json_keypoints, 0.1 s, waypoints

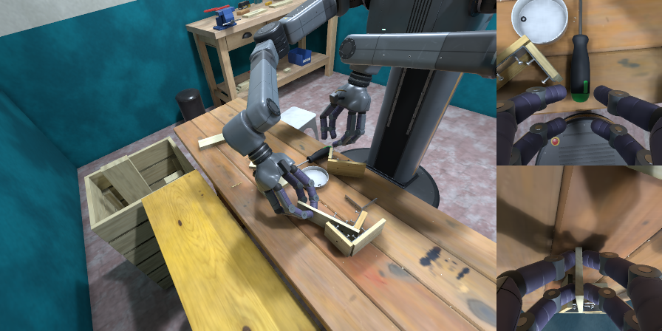R 677 151 782, -19 63 -76, -96 -28 0, 1, tips 22 -10 175, 22 10 175, -22 10 175, -22 -10 175. L 414 21 803, 35 -4 -93, -10 -99 0, 31, tips 22 26 175, 22 -25 175, -22 -25 175, -22 24 175. Camera 931 412 1304, -31 -66 -68, -82 55 -17
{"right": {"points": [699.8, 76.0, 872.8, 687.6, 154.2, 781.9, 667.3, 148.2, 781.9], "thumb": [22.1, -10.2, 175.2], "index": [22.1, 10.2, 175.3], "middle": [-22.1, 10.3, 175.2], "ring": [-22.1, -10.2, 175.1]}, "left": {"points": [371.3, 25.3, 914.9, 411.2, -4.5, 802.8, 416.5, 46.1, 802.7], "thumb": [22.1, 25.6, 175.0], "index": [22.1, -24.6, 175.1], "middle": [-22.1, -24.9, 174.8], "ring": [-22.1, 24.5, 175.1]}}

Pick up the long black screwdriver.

{"right": {"points": [699.9, 76.0, 872.7, 687.2, 154.1, 782.0, 668.0, 148.4, 782.0], "thumb": [22.1, 15.6, 161.0], "index": [22.1, -25.6, 153.4], "middle": [-22.1, -25.4, 153.4], "ring": [-22.1, 25.5, 153.3]}, "left": {"points": [371.4, 23.6, 902.5, 411.6, -4.0, 790.4, 416.6, 41.4, 790.4], "thumb": [22.1, 25.7, 174.9], "index": [22.1, -23.3, 174.9], "middle": [-22.1, -22.9, 174.7], "ring": [-22.1, 23.1, 175.0]}}
